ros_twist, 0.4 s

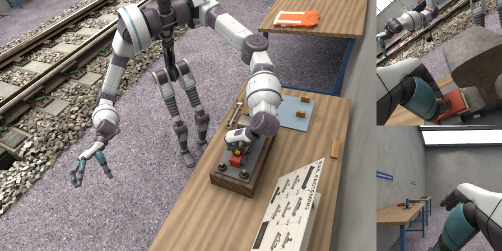R 612 -669 275, 77 -23 -60, 21 -79 57, 119, tips 21 -14 152, 30 130 154, 6 130 155. L 776 -42 191, 1 -2 -100, 73 68 -1, 0, tips 36 -46 151, 24 -73 153, 9 -55 79. Base. Camera 1362 -419 1112, -67 20 -71, 44 88 -17

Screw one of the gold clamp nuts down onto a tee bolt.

right_twist: {linear: {x: 0.000, y: 0.000, z: 0.000}, angular: {x: 0.00, y: 0.00, z: 0.00}}
right_gripper: {position: 0.119}
right_thumb: {thumb_x: 0.000, thumb_y: 0.000, thumb_z: 0.000}
right_index: {index_x: 0.000, index_y: 0.000, index_z: 0.000}
right_middle: {middle_x: 0.000, middle_y: 0.000, middle_z: 0.000}
left_twist: {linear: {x: -0.002, y: -0.001, z: 0.001}, angular: {x: -0.01, y: 0.01, z: -0.17}}
left_gripper: {position: 0.003}
left_thumb: {thumb_x: 0.014, thumb_y: 0.029, thumb_z: 0.009}
left_index: {index_x: -0.005, index_y: -0.034, index_z: 0.010}
left_middle: {middle_x: 0.000, middle_y: 0.000, middle_z: 0.000}
cmd_vel: {linear: {x: 0.000, y: 0.000}, angular: {z: 0.000}}
